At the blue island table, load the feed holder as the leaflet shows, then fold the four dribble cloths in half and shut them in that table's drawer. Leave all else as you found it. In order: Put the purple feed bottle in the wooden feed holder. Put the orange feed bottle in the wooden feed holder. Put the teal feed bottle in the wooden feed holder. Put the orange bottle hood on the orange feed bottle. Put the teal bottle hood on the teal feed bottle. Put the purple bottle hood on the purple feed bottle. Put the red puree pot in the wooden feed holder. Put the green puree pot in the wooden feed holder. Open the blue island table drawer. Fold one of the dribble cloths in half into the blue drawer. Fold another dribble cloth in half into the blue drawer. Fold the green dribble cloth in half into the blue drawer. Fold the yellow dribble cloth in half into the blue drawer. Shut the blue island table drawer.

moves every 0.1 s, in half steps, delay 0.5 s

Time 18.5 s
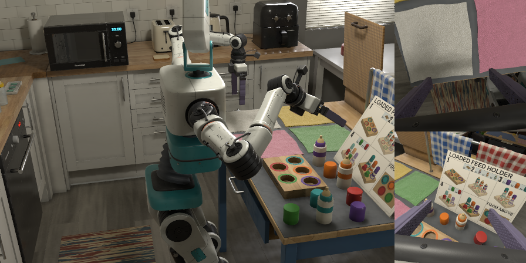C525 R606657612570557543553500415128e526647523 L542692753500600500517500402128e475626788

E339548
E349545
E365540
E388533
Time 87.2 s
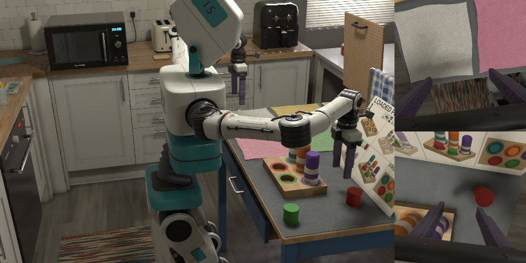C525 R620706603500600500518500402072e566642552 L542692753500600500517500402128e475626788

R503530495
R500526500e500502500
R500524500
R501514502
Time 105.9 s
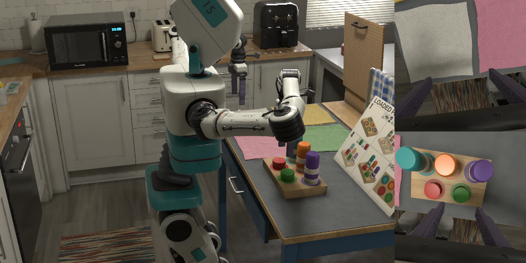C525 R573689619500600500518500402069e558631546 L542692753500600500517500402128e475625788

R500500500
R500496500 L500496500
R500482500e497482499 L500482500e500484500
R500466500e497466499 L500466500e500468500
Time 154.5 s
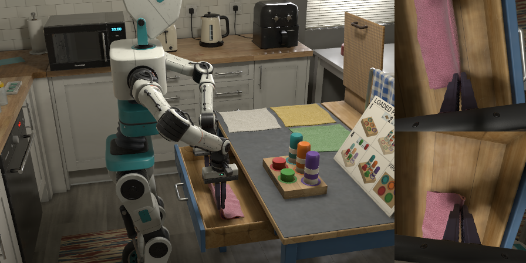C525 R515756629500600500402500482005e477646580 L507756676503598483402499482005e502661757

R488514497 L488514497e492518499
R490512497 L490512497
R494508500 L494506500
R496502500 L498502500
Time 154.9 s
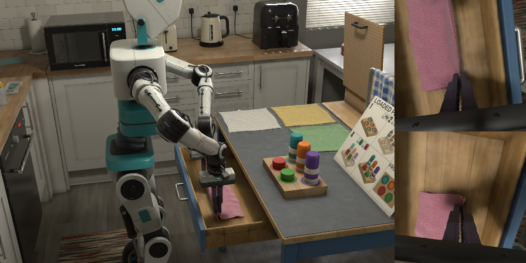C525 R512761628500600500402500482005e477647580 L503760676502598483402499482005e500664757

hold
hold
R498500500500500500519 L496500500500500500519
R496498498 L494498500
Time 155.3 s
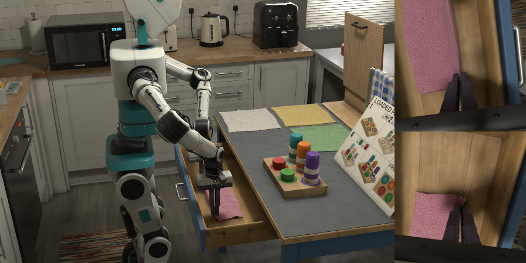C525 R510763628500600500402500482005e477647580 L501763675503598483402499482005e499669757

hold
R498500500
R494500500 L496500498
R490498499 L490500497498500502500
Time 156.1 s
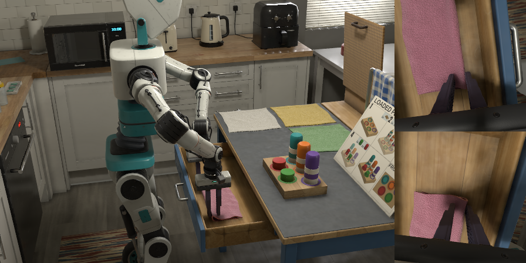C525 R508763627500600500402500482024e476647580 L500763675503598483402499482024e499669757

R488498499 L486500497498502502500
R488498499 L488498497498502502500
R494488498 L494486500498500502500
R500474498 L500474500500500502500
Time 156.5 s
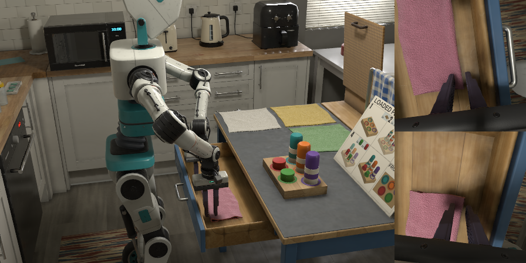C525 R505763627500600500402500482024e474647579 L497763675501598481402498482024e499669757

R504470502 L504470502500500502500
R504472502 L504472502500500502500
R502482500 L504484500500500502500
hold
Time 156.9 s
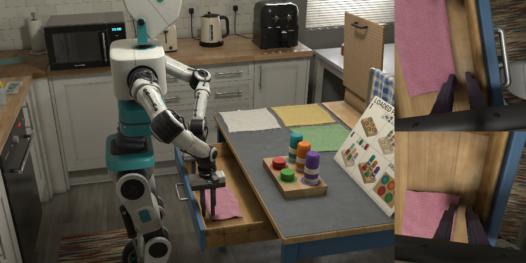C525 R503762627500600500402500482024e472646578 L494762674500598479401496483024e499670758

L500500500
hold
R502496502500500500532 L502494502500500500532
R513470511 L513468513502500500500
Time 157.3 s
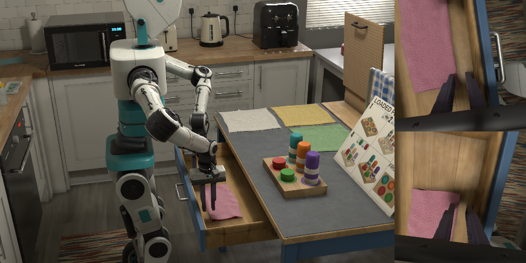C525 R504756627500600500402500482024e469644577 L495756674499598478402495483024e500667760

R527442520502500500500 L524442524506500500500e517456515
R530430524504500502500 L530430528508500501500
R530428524 L530428526506500500500
R532428524502500500500 L528428528506500498500
R532432528504500500500 L530432532508500499500
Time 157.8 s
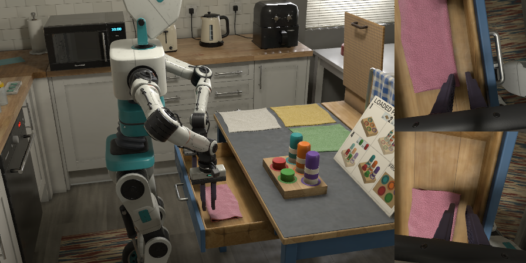C525 R504755627500600500402500482024e468644577 L495755675498598479402495483024e500666760

R533444548 L530442550508500501500
R535454571504500502500 L533454571506500500500
R534458581504500502500e578494532 L534458581506500500500e501464566
R534460581504500500500 L534460581506500498500e498460562
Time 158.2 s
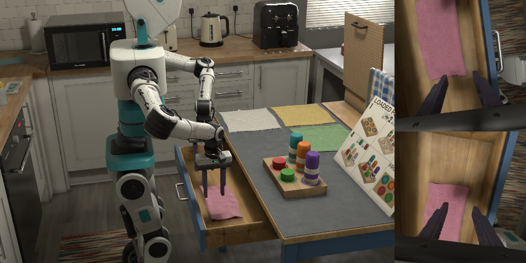C525 R510741631499600502402500482056e468642576 L501741680498598483402495483056e504657765

R534460581506500500500 L534458579506500498500
R532458581506500500500 L532460579508500501500
R534458581506500500500 L534460581508500501500
R534462581 L534462581506500498500
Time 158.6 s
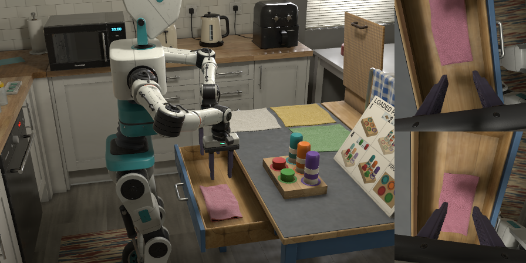C525 R517728642499600505402500482056e476642579 L508728691499599488402497483056e505648774

R532476585504500500500 L534476585
R534490591506500500500 L534490589504500500500
R533496593 L534496591e474492556
R532498591504500498500 L534498589e470492558
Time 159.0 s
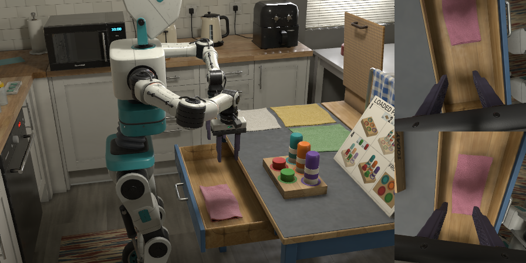C525 R525718660498600508402500482056e493640588 L516718709500600492402499483056e504640788

R532498591506500498500 L534498591502500500500e470492550
R532498591506500500500e541500575 L534498591504500500500
R532496591 L534496591
R534496591504500498500 L534496591504500500500
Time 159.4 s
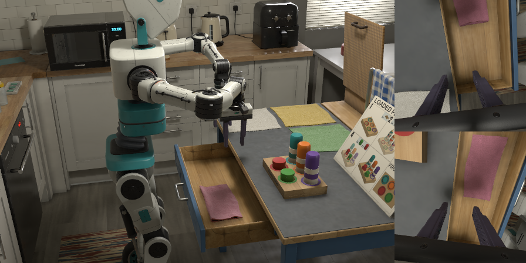C525 R532713679497599511402499482056e507639602 L523713728501600495402500483056e499637802

R532498591506500498500 L534498591
R534498591 L534498589
R534498591504500500500 L534498591502498500500
R531496593506500500500 L534496591504498500500
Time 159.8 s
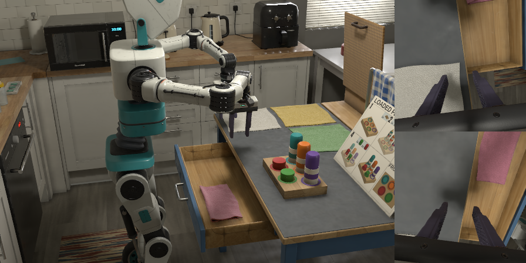C525 R539712700496599514402499482056e518639619 L531712748500600497402500483056e492635815

R534496591 L534496589
R534500587504500498500 L534500587
R533516569 L533516569e496502504
R533530546 L533532548
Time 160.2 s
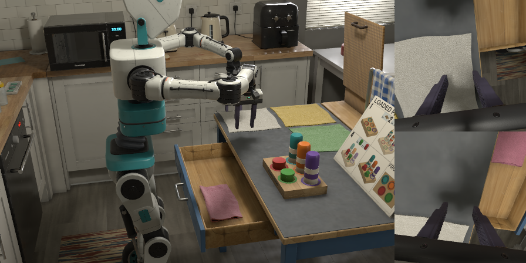C525 R547712720496599517402499482056e524640638 L538711769500600498401500483056e485636823

R534536535 L533538537
R532536532 L530536534
R519524521 L519522521502500498500
L506508506
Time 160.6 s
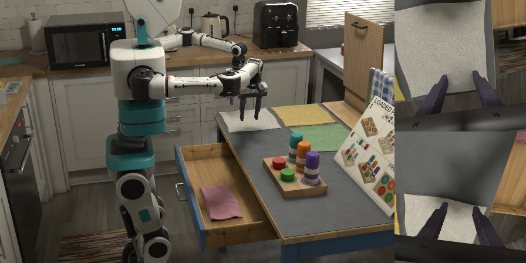C525 R553711740495598519402498482056e525641660 L546711789499600499402499482056e481637827

hold
hold
R502512500 L502512500
R502526500500500498500 L502526500
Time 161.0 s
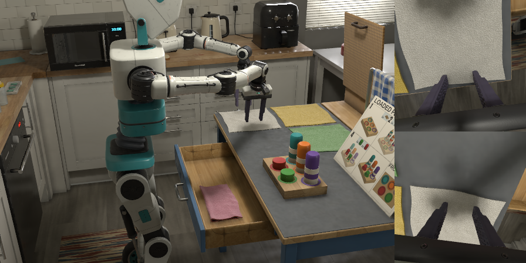C525 R559717749495598520402499482056e521646675 L552717797499600499402499482056e484640825

R500532500502500498500 L500532498
R500528500 L500530498
R500522500 L500522498
R500514500 L500514500
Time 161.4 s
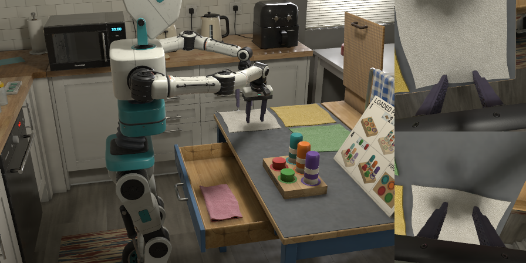C525 R561719751496598520402499482056e521646676 L553719799500600500402500482056e484640825

R500510500 L500510500
R500510500 L500510498
hold
R500504500
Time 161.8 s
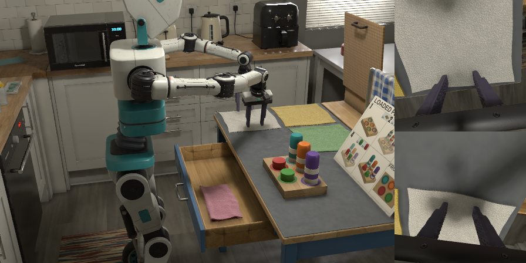C525 R561724751497598521402500482056e521649675 L554725799500600500402500482056e484643824

hold
hold
R500504500500500500497 L500504500500500500497
hold
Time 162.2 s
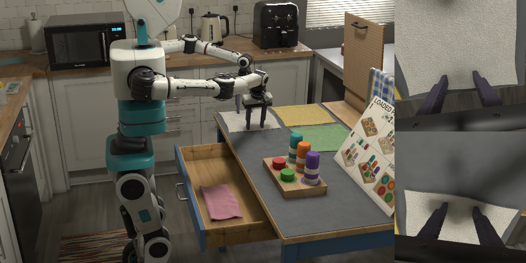C525 R561728751497598521402501482056e520651676 L554728799500600500402500482056e485644824

hold
R500504500500500500497 L500504500500500500497
L500502500500500500497
R500504500500500500497 L500502500498500500497
L500504500498500502497
R502504500500500500497 L500504500500500502497
L500504500500500500497
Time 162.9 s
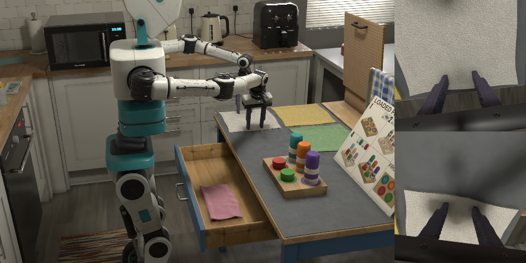C525 R561728751497598521402501482053e520651676 L554728799500600501402500482053e485644824

R502504500500500500497 L500504500500500500497
L500504500500500500497
R502504500500500500497 L500504500500500500497
L500502500500500500497
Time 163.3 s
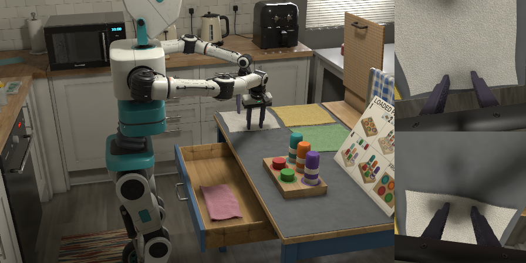C525 R561728751497598521402501482048e520651676 L554728799500600500402500482048e485645824

R500504500500502500497 L500504500500500500497
L500504500500500502497
R502504500500500500497 L498502500500500502497
L498504500500500500497
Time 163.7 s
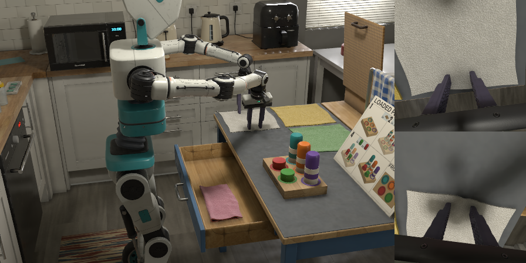C525 R561728751496598521402500482043e520651676 L554728799500600500402500482043e485645824

R502504498500500498497 L500504500500500500497
L500504500500500500497
R502504498500500500497 L500504500500500500497
L500504500500500500497
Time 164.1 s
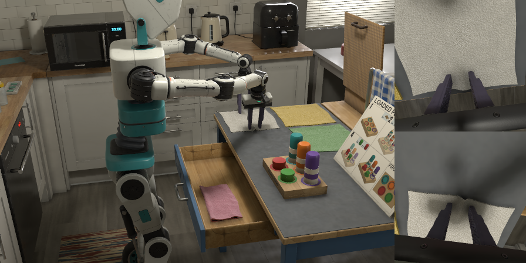C525 R561728751497598521402500482037e520651676 L554728799500600500402500482038e485645823

R500504500500500500497 L500504500500500502497
L500502500500500502497
R502504500498500500497 L500504500500500500497
L500504502500500500497
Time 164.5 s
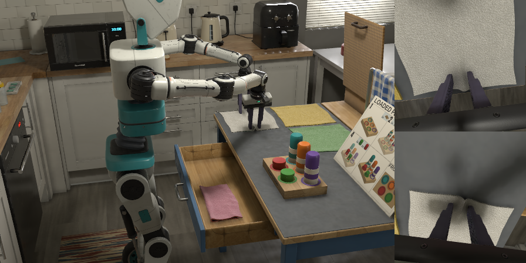C525 R561728751497598521402501482032e520651676 L554728799500600500402500482032e485645824

R500504498500500500497 L498504502500500500497
L498504500500500500497
R502504498500500500497 L500502500500500500497
L500504502500500502497
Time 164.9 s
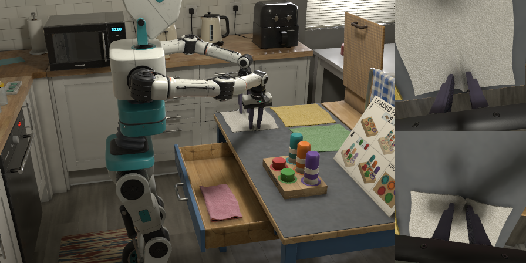C525 R561728751497598521402501482027e520651676 L554728799500600500402500482027e485645823

R502504500500502500497 L500504502500500502497
L500504500500500500497
R500504500500500500497 L500504500500500500497
L500504500500500500497
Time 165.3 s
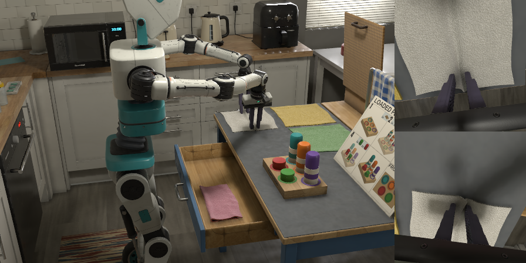C525 R561728751497598521402501482021e520651676 L554728799501600500402501482022e485645824

R502504498500500500497 L498504500500500500497
L498504500500500500497
R502504500500500500497 L500504502500500502497
hold
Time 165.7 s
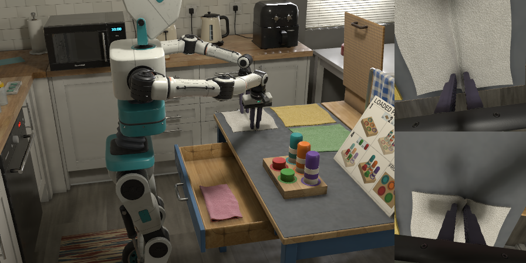C525 R561728751497598521402501482016e520651676 L554728799500600500402500482017e485645823

R502504500500500500497 L500504500500500500497
hold
hold
hold
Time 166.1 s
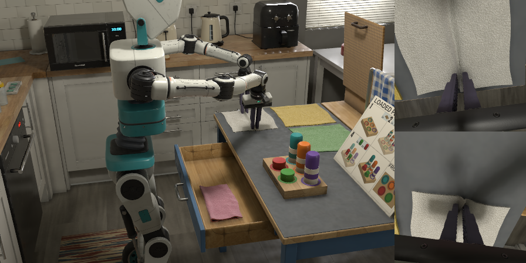C525 R561728751497598521402501482011e520651676 L554728799501600500402501482012e484645824

L500502500500500500497
R502504498500500500507
hold
hold
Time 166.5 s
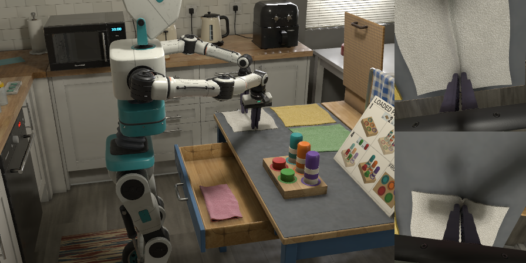C525 R561728751497598521402501482004e520651676 L554728799500600500402500482006e485645824

hold
L500504502500500502507
hold
hold
R502498500 L500496500
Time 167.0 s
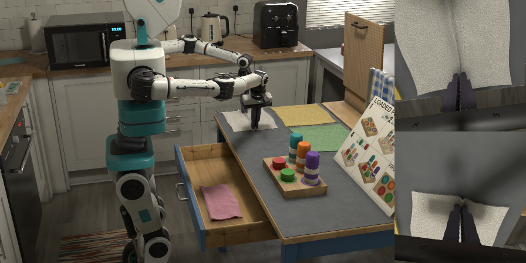C525 R561728751497598521402501482005e520651676 L554728799501600500402501482005e484645824

R502490498 L500488500
R500484500 L500484502e500484502
R500482500 L500482500
R500482500 L500482500
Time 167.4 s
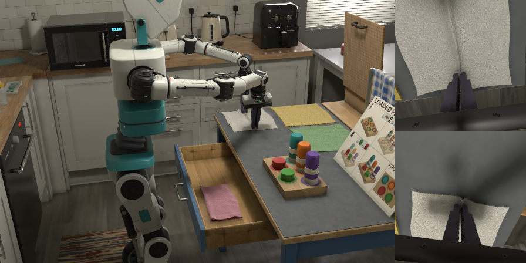C525 R561728751497598521402501482005e520651676 L554728799500600500402500482005e485645823

R500480500 L502480500
R500476498 L500476500
R500470498 L500470500
R500466500 L500466500
